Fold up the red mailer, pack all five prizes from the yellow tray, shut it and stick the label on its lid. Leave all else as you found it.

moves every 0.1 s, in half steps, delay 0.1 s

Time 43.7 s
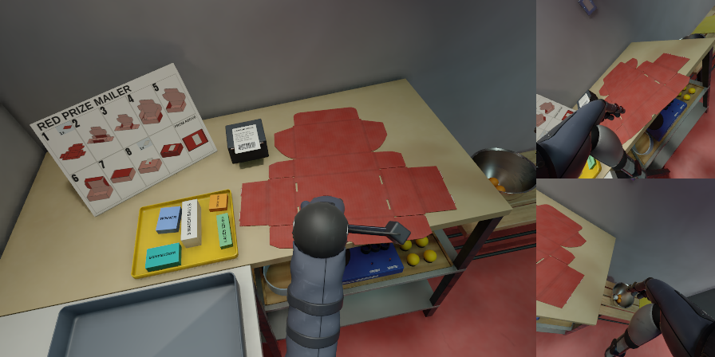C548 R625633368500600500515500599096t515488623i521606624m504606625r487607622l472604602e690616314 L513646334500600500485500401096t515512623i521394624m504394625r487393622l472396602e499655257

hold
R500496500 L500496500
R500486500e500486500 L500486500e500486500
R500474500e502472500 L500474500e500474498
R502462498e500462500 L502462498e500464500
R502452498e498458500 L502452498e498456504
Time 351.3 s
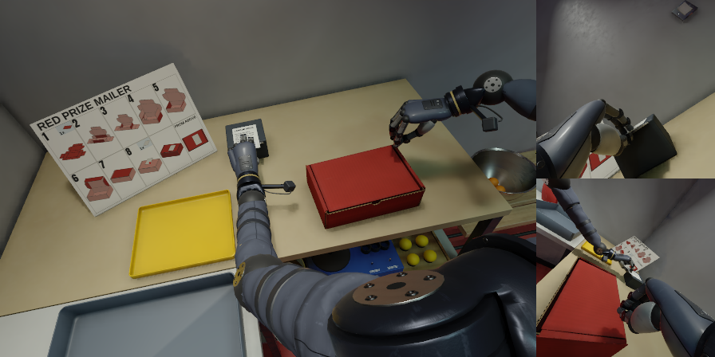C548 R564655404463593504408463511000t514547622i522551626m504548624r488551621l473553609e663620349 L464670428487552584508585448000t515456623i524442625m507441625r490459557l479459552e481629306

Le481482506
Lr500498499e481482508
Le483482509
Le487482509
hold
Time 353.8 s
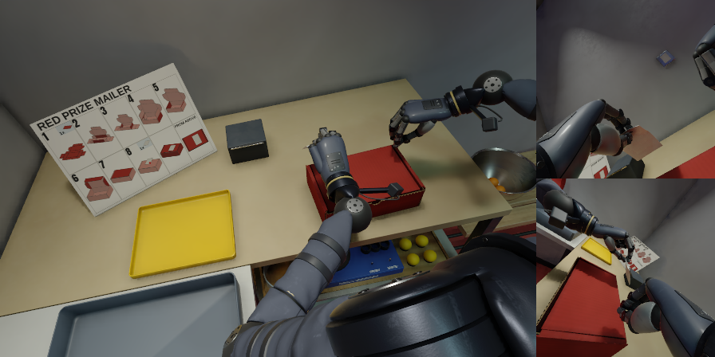C548 R564655405463593504408463511000t514547622i522551626m504548624r488551621l473553609e662620349 L524645396484553583510585448000t515456623i524444624m506444624r490457556l478458551e483642281

L608500459
L600498463500498500500
L560500477
L519500494
hold
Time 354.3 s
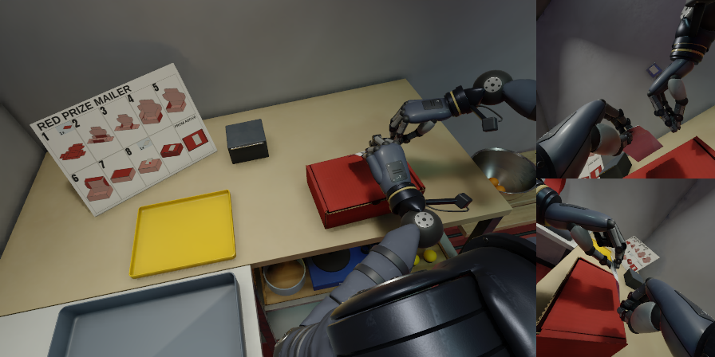C548 R564655404463593504408463511000t514547622i522551626m504548624r488551621l473553609e663620349 L547645387482553583511585448000t515456623i524444624m506444624r490457556l478458551e496647281

hold
hold
hold
L500498498
hold
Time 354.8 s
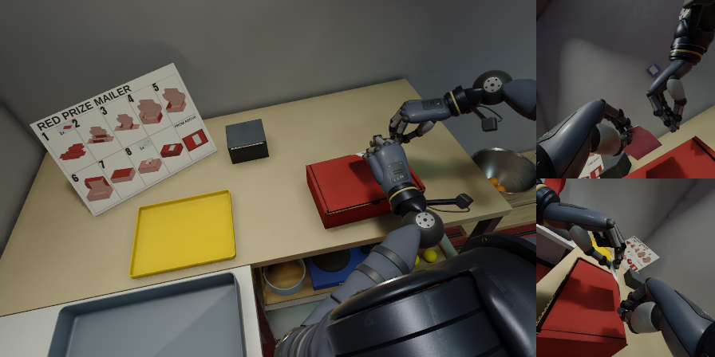C548 R564655405463593504408463511000t514547622i522551626m504548624r488551621l473553609e663620349 L546645387482553583511585448000t515456623i524444624m506444624r490457556l478458551e496647281

hold
Li499505498
hold
L500502502
L499516508500504500500
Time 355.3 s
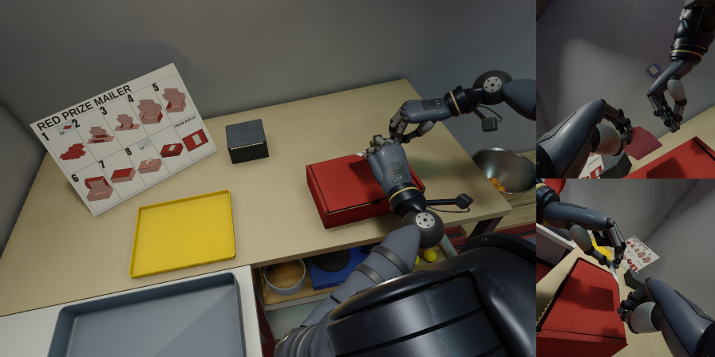C548 R564655405463593504408463511000t514547622i522551626m504548624r488551621l473553609e663620349 L546645387483553583511585448000t515456623i524444624m506444624r490457556l478458551e496647281

L499530514500508500500
L499536506500508500500
R490502499500498496500 L501536494
R448514493498494478500 L504534482500502500500
R407526490498490458500 L506534474
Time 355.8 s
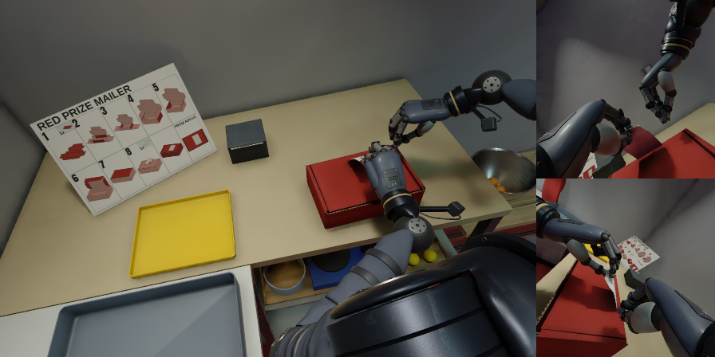C548 R562656404466594503407466510000t514547622i522551626m504548624r488551621l473553609e658619353 L547653388486553584509585448000t515456623i524444624m506444624r490457556l478458551e495647280

R403532489498490456500 L502536476
R422536491499492466500 L500538482
R460536494500496482500 L503540484e501500494
R492530497 L507536485e500500498
R504510498500500500500 L505522490
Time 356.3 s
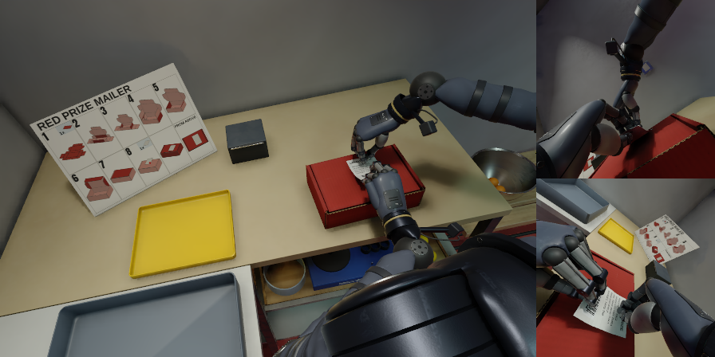C548 R544665402495600500400495504000t514547622i522551626m504548624r488551621l473553609e637617361 L547664382487553584509585448000t515456623i524444624m506444624r490457556l478458551e495647277

R505492492
R504490478 L500500500
R505494466
R507508470
R506522480
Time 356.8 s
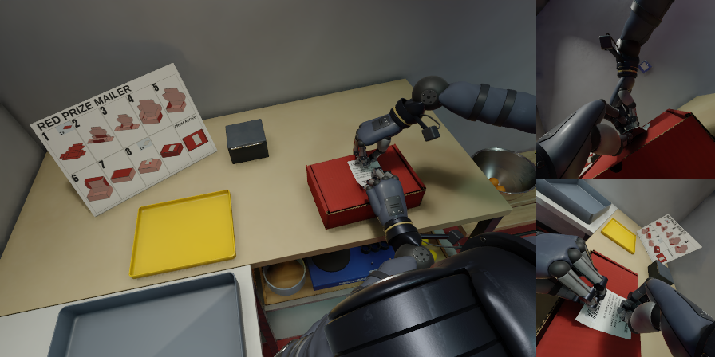C548 R545665397495600500400495504000t514547622i522551626m504548624r488551621l473553609e641618360 L548665381487553584509585448000t515456623i524445624m506444624r490457556l478458551e495647277

R503532492
R502540496
R504540496i497482491
R506540497 L500500502i499504499
hold
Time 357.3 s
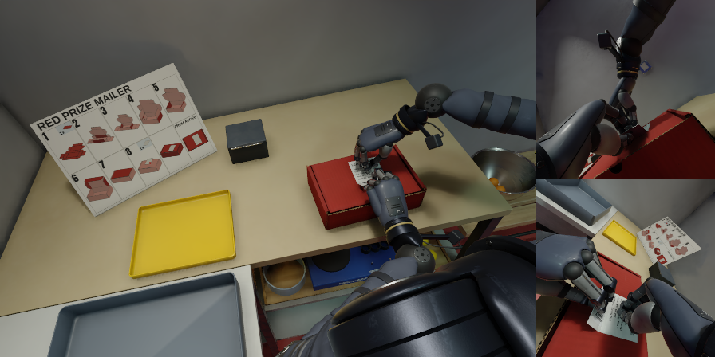C548 R545666396492600501400492504000t513547622i522548625m504548624r488551621l473553609e641619359 L548665381487553584508585448000t515457623i523445624m506444624r490457556l478458551e495647277

Ri497484492
Lt501494498i499503499m500502499
L500498504t500498500i500501500m500501500
L499494506t500501500i500499500m500499500
L497492508t500502500i500498500m500498500
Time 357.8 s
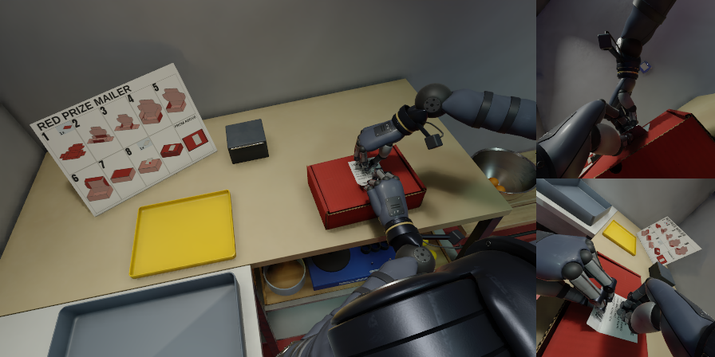C548 R545666396492600501400492504000t513547622i522548624m504548624r488551621l473553609e641619359 L548665381487553584508585448000t514458624i523445625m507444624r490457556l478458551e495647277

L497494506t500503500i500496500m500496500
L500496498t500503499i500496500m500496500
L503498488i500499500m500499500
L504498482
R508540497 L506496474
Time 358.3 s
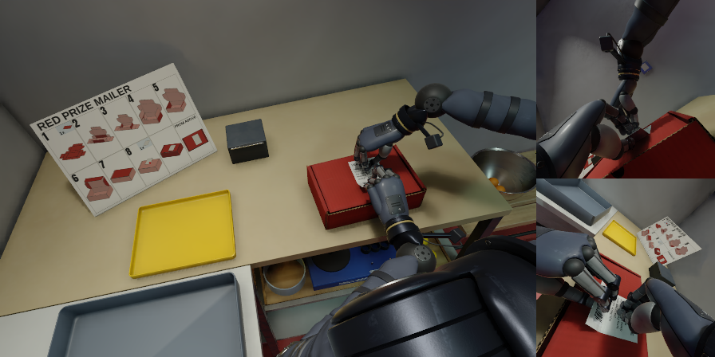C548 R545666396492600500400492504000t513547622i522548624m504548624r488551621l473553609e641619359 L548664381487553584509585448011t515467625i523441624m507441624r490457556l478458551e495647276

L509494465t500494498
L512492459t500493497
L512490455t500491497
L512488453t501495497i500497500m500497500r500501501l500501501
L505476448t501498497i501495501m500495501r500500503
